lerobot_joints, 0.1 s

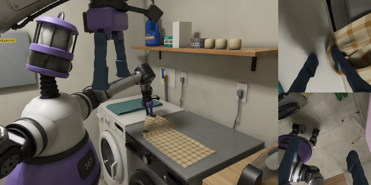R joints 162 26 -132 67 -34 115 -151, 410 -260 508, 0 0 -100, 0 -100 0, 100. L joints 114 32 112 86 73 49 -68, 249 764 22, 7 19 -98, 70 -71 -9, 30. Torso joints 194. Camera 563 -624 582, -26 93 -26, 97 26 -3
{"right_j1.pos": 161.7, "right_j2.pos": 25.6, "right_j3.pos": -132.1, "right_j4.pos": 66.7, "right_j5.pos": -34.1, "right_j6.pos": 115.1, "right_j7.pos": -150.6, "right_grip.pos": 100, "left_j1.pos": 114.1, "left_j2.pos": 32.3, "left_j3.pos": 111.9, "left_j4.pos": 86.2, "left_j5.pos": 72.6, "left_j6.pos": 49.5, "left_j7.pos": -68.3, "left_grip.pos": 30, "t1.pos": 194.4}

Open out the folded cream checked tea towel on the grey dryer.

{"right_j1.pos": 161.7, "right_j2.pos": 25.6, "right_j3.pos": -132.1, "right_j4.pos": 66.7, "right_j5.pos": -34.1, "right_j6.pos": 115.1, "right_j7.pos": -150.6, "right_grip.pos": 100, "left_j1.pos": 114.2, "left_j2.pos": 34.0, "left_j3.pos": 111.3, "left_j4.pos": 84.9, "left_j5.pos": 72.3, "left_j6.pos": 49.9, "left_j7.pos": -68.9, "left_grip.pos": 30, "t1.pos": 194.4}
